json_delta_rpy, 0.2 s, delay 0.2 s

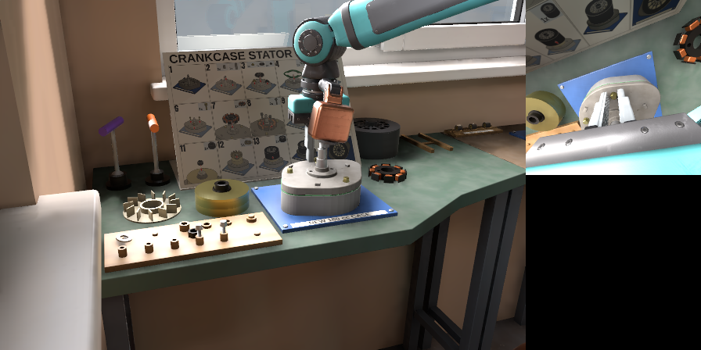R 637 -240 79, 0 0 -100, -94 -33 0, 17. Base. Camera 611 690 396, 14 -92 -36, -99 -14 -1

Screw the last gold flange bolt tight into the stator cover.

{"arm": {"grip": 0.00}}
